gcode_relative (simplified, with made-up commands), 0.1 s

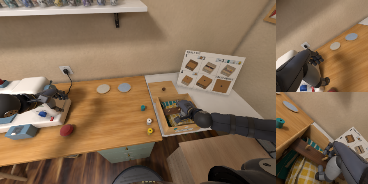R 450 -322 80, 25 -8 -97, 97 1 25, 22, tips 17 21 107, 17 71 108, 6 45 63, -10 43 56, -22 42 51. L 488 324 226, 13 -14 -98, -99 1 -14, 54, tips 15 -12 125, 21 -81 125, 4 -81 125, -13 -82 122, -28 -84 109. Base. Head -8 48. Camera 128 -11 658, 66 -9 -74, -14 -99 0

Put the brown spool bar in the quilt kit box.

T1 G91 G1 X0.5 Y-0.2 Z-5.3 A1.2 B-0.1 C0.0 S6.8
T2 G91 G1 X0.0 Y0.0 Z0.0 A0.0 B0.0 C0.0 S54.3
